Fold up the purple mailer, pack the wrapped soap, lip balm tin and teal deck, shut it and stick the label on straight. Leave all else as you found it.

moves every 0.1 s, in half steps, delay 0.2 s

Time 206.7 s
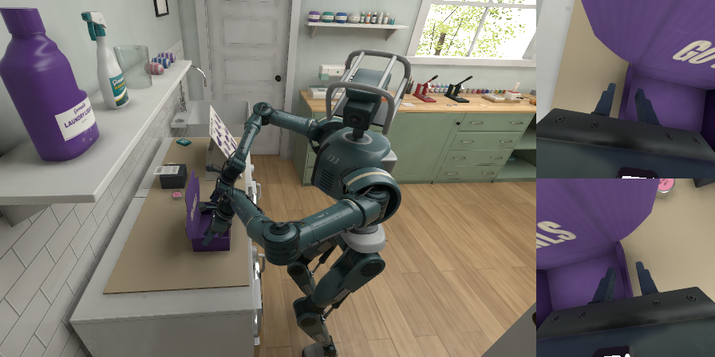C533 R446681489454589499492497600036e498603556 L451682433455589494493503600036e513618372

R510484506 L511484495
L501496497
hold
hold
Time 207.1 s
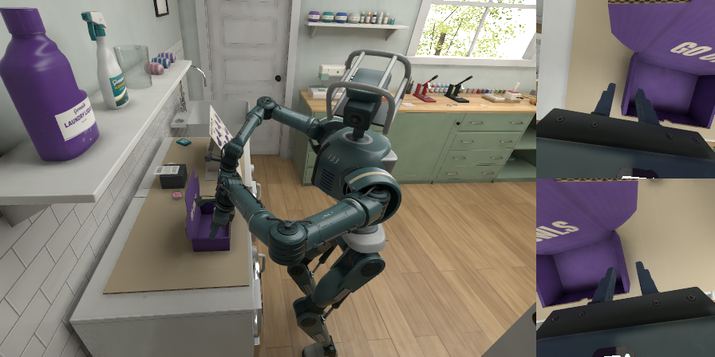C533 R451674492466594497492500600036e500601559 L456675432466594498493500600036e514616370

L500502500
hold
R500500500
hold
R502500499 L502500499
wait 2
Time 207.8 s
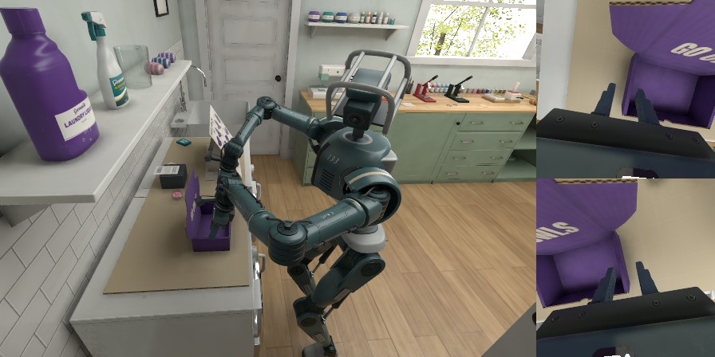C533 R451674492466594497493500600036e500601559 L456675432466594498493500600036e514616370

hold
R508498529500502500500 L522480482501498484500
R516496557e526490547 L544462459503498471500
R521496568499504498500 L543466435503498474500
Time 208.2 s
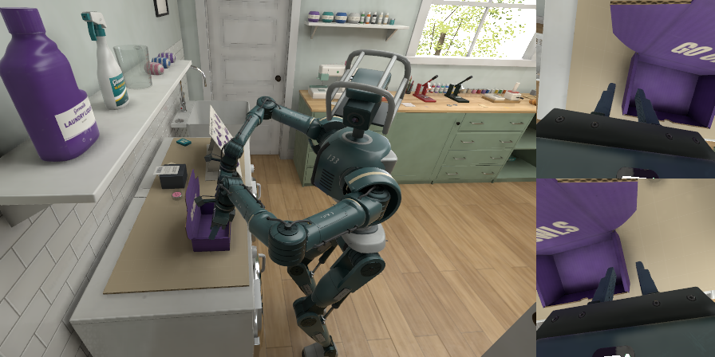C533 R452674494466594498493500600036e501601561 L458673430470596498492500600036e515615369

R521498563 L533480414501500479500
R511500539 L525488404501500484500
R502500513 L521490409501500488500e547492456
L514494444501500493500
